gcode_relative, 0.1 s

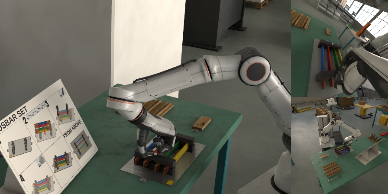R 418 352 918, -2 -5 -100, -27 -96 5, 4, tips 24 48 155, 25 85 157, 9 61 100, -14 58 88, -31 56 79. Base. Camera -545 1387 1772, 64 -65 -41, -70 -72 4

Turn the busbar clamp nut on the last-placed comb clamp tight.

G91 G1 X0.6 Y-1.1 Z0.0 A-0.2 B-0.1 C12.8 S3.3
M100 (little) -0.8 0.1 0.9
